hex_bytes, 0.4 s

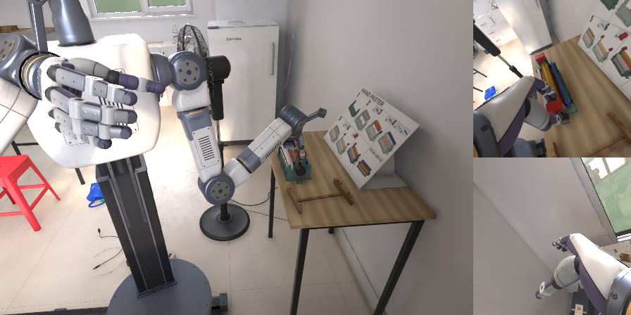R -111 104 307, 98 22 -3, 1 -19 -98, 96, tips 15 -12 123, 21 106 124, 4 106 125, -13 107 122, -28 104 102. L 226 560 909, 30 95 -4, 12 -8 -99, 34, tips 16 -22 124, 24 -71 126, 6 -72 125, -10 -41 61, -22 -40 56. Camera 685, -2 53 85, 100 3 0

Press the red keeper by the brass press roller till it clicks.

8008008008008008000008008008008008008008008008008008008008008008008348147AC92C86290CA7B8008008008008008008008008008017FE813803804814
